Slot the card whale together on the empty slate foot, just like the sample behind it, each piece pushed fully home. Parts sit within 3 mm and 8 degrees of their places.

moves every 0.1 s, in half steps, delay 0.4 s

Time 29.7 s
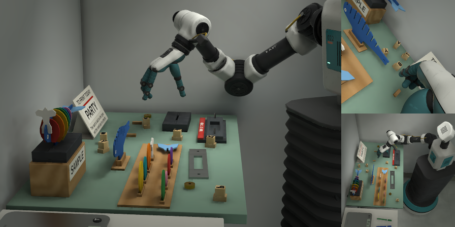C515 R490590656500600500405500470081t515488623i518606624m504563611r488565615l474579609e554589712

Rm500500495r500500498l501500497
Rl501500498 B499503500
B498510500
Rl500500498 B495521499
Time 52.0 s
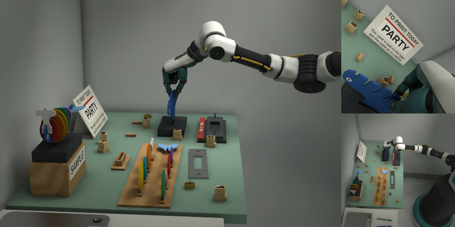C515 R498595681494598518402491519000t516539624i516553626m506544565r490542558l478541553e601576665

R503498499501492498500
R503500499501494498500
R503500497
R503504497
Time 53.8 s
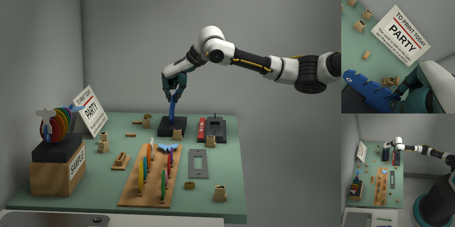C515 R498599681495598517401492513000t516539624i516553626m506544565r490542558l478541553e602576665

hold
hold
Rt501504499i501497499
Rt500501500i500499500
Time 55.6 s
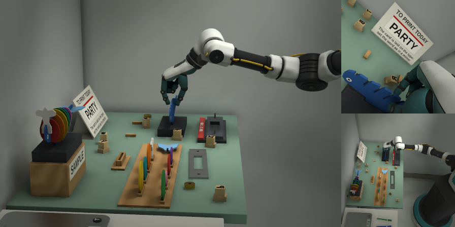C515 R498601682494599512401493513005t515533624i515562625m506544571r490541563l478539559e603575667

R501448449494498500500m500500501
R499460417490498499500r500499501
R498476391489498500500
R497484382487498500500
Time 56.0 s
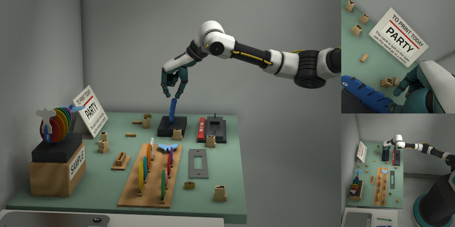C515 R498594681494599512401493513004t515533624i516561625m506544574r490541565l479539560e602573667

R496492378487498500500
R498498379488498498500
R496502378488498498500
R497504380488498498500
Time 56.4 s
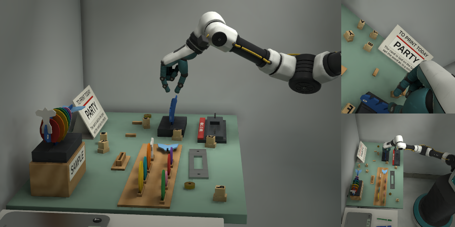C515 R497588665494600505401494513004t515533624i516561625m506544574r490540566l479539560e597576662

R497506382487498500500
R497508380487498500500
R497510380488498498500
R497512380488498498500
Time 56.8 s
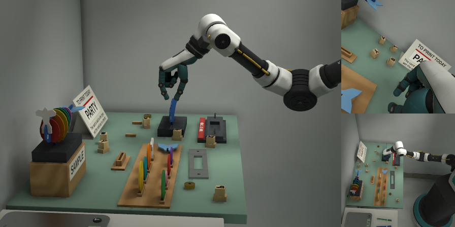C515 R496588642495600497401496512004t515533624i516561625m506544574r490540566l479539560e590585649

R497516382488498498500
R496520384487498500500
R497524387487498500500
R497532393487498500500
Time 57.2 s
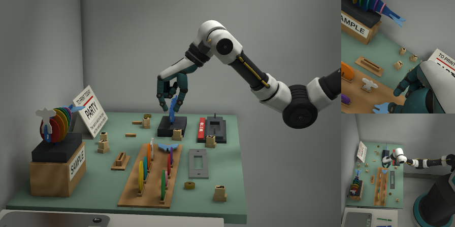C515 R495591615497599488401498511004t515533624i516561625m506544574r490540566l479539560e584593625

R497534410490498499500
R500534439494500500500
R501524466496500501500
hold
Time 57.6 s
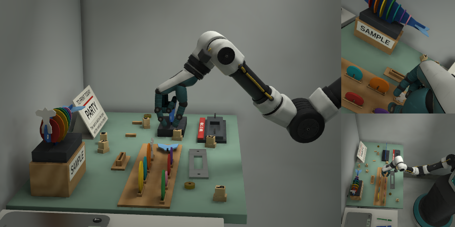C515 R494595596497598480400499510004t515533624i516561625m506544574r490540566l479539560e583597610

R501500496
hold
hold
R503516499
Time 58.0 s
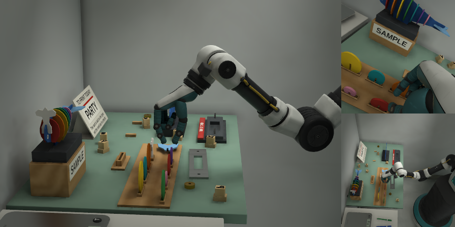C515 R494602585498597476400500509004t515533624i516561625m506544574r490540566l479539560e586599600

R503536499t500505500i501496500
R503548499
R503538499502500501500t500505500
R503520499t500505500i500496500
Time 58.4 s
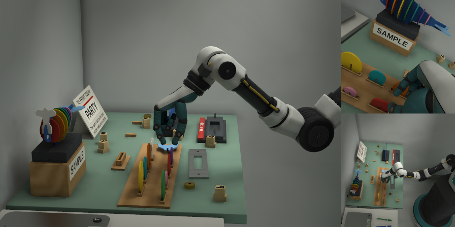C515 R494602585498597476400500509004t515533624i516561625m506544574r490540566l479539560e586600600

Rt500504500i500496500
R503498499t500505500
R503496499t500503499i500498499
R503484499t500507497i501494497m500500497r500500498l500500498
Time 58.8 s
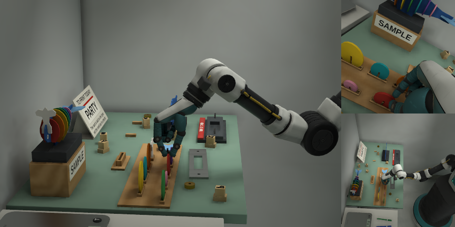C515 R494611585498597476400500509000t515538624i516557625m506544574r490540566l479539560e589602600

R503470499500502500500i501492497r500500497
R501458503500510500500t501508497i502491497m500500497l501500497
R503452510500520500500i501492498m500500497r500500497
R507444523502530501500m500500497r500500497l501500497
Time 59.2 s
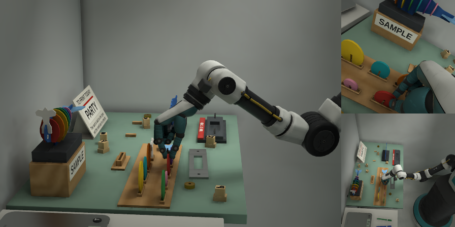C515 R494611585498597476400500509000t515540625i516556625m506544574r491540566l479539559e590603600

R508440539502536501500m500500497
R509444552502540501500m500500497r499500497l500500498
R508448562502542501500m500500497r499500497l500500498
R508456568502542501500
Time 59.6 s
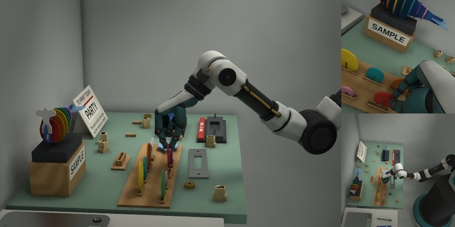C515 R494602587495597477402500521000t515540624i516555625m506544570r491540562l480539556e587600598

R509464571502542501500m500500497r500501498l500501498
R509468571502542501500
R508470573502542501500
R510474574502542501500
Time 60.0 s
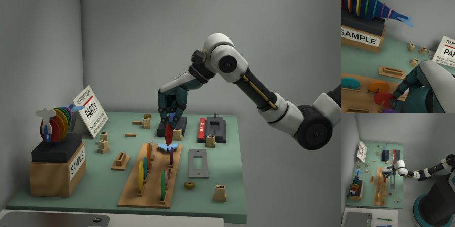C515 R495593598488597480412499547000t515540624i516555625m507544566r490540559l479539553e584598601

R510480575504542501500m500501499r500502499l500501499
R510482575504542501500
R510482575502542501500
R510482575502542501500
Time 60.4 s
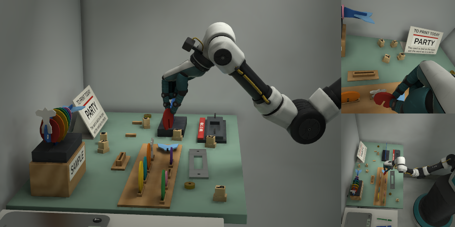C515 R496588613483597485428498569000t515540624i516555625m507544564r490541557l479540552e582595606

R509484577502542501500
R509488577502542501500
R509490577502542501500
R509490577504542501500
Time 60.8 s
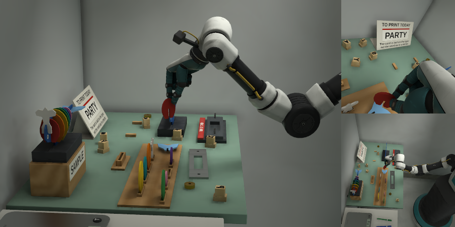C515 R497585626479597490447497585000t515540624i516555625m507545563r490542557l478541551e580593611

R509492577504542501500
R509496577502542501500
R508498575502542501500
R508502573502540501500
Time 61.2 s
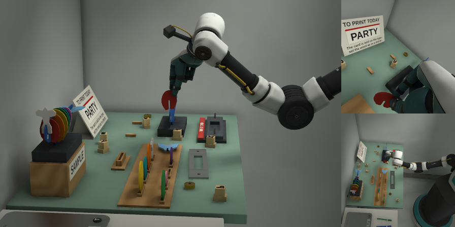C515 R498583644477597499477496597000t515540624i516555625m507545563r490542557l478541551e578588619

R509506567502538501500
R506510549501530503500
R505516529502520501500
R504510512
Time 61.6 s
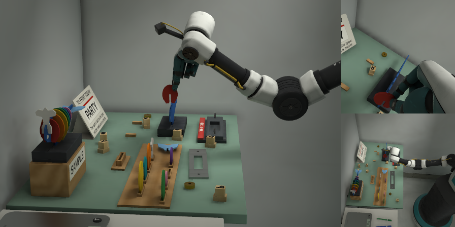C515 R499584657477597505501495600000t515540624i516555625m507545563r490542557l478541551e576585623

hold
hold
R503496499
hold
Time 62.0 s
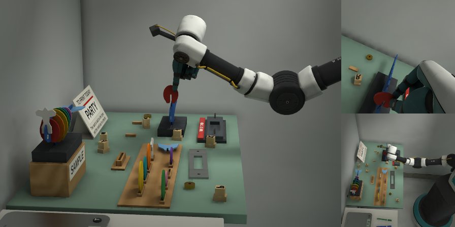C515 R500587667478597510519494598000t515540624i516555625m507545563r490542557l478541551e575581626

hold
R503502497501500504500
R506508496500500506500
R505516498
R504520499
R503530499499500502500
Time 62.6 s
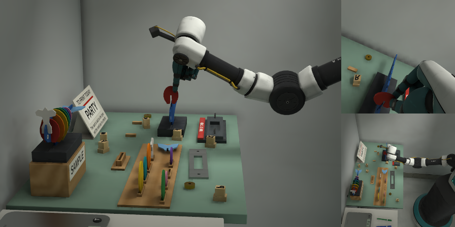C515 R500587667478597510519494598000t515540624i516555625m507545563r490542557l478541551e575582626

R503540497
R503544497
R503542497
R503532499
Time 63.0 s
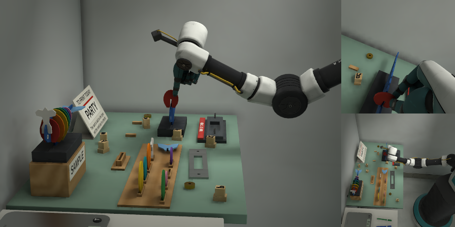C515 R500592667476596510520495598000t515540624i516555625m507545563r490542557l478541551e578585627

R503520499
R503506499
R503500499
hold
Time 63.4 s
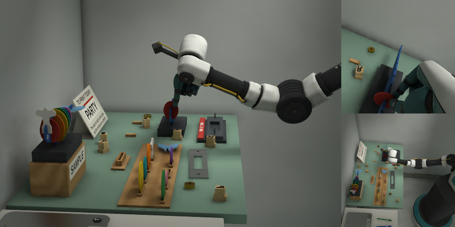C515 R500600666475596510520495598000t515540624i516555625m507545563r490542557l478541551e580588627

hold
hold
Rt501506499i501494498
Rt500502499i500498499
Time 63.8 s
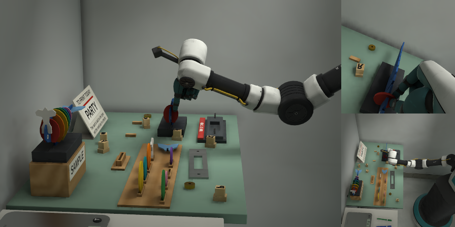C515 R500602666475596510520495598000t515540624i516554625m507545563r490542557l478541551e581589627

Rt500499500i500501500
Rt500497500i499504500
R503496499t500495500i499505500
Rt500494500i499506500m500499505r500499502l500499501
Rt500496500m500500504r500498506l500498505
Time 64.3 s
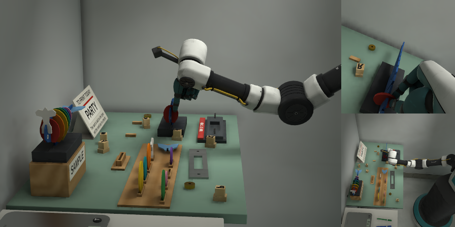C515 R500602666475596510519495598000t515539625i516555625m507545563r490542557l478541551e581589627

Ri500502500m500500505r500500505l500499504
Rm499501504r500499503
Rm500498505r500500502l501500502
R503492499m500498504
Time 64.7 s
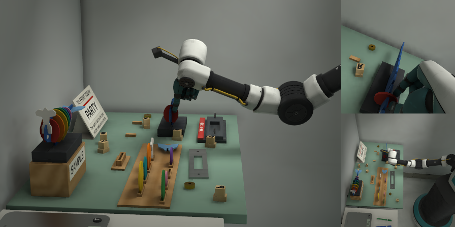C515 R500602667475596510520495598004t515533624i515561625m507545567r490541559l478540553e581589627

R503486499m500499504r500500502l500500502
R502478501r500500502l500500502
R502466501
R503458499r500500502
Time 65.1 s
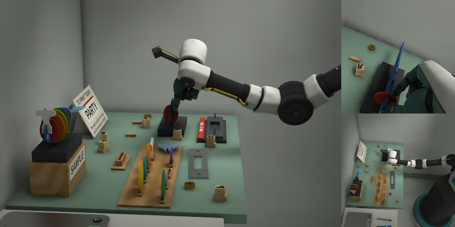C515 R500602667475596510520495598005t515533624i516561625m506544571r490541562l479540556e581589627

R502456488500492500500l500500501
R498462476501482498500
R493468459501472498500
R487476447500464500500
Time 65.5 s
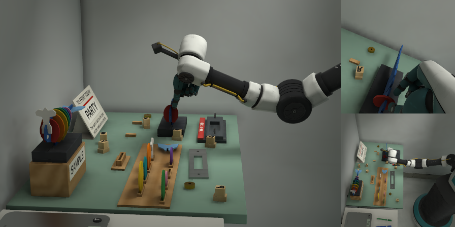C515 R500598667475596510520495598005t515533625i516561625m506544574r490541565l478539558e580588628

R486484438498460499500
R484488435498458499500
R484490435499458497500
R484492435501458498500
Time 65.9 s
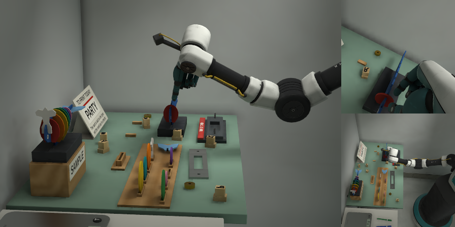C515 R499591661475597507507494600005t515533625i516561625m506544574r490541566l478539559e579587627

R484494435500458500500
R484494435498458499500
R484494435498458499500
R484494435498458499500
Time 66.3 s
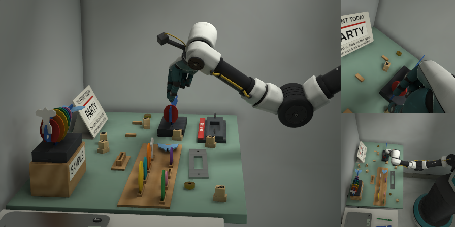C515 R495590649475597499479495598005t515533625i516561625m506544574r490541566l478539559e580589623

R484496435498458499500
R484498435498458499500
R484498435500458500500
R485500433500458500500
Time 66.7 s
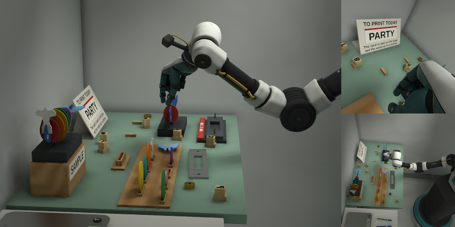C515 R492590635478597491449496586005t515533625i516561625m506544574r490541566l478539559e580592618

R483502435498458499500
R483502435498458499500
R484504437498458499500
R484506435500458500500
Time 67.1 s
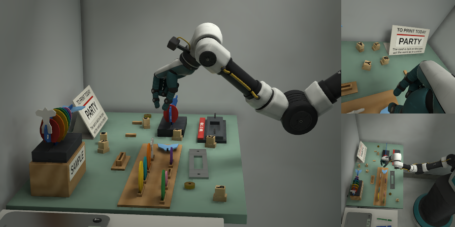C515 R489590624481597486429497571005t515533625i516561625m506544574r490541566l478539559e580592615

R484508435498458499500
R484510437498458499500
R484516442499460497500
R487520447500462500500
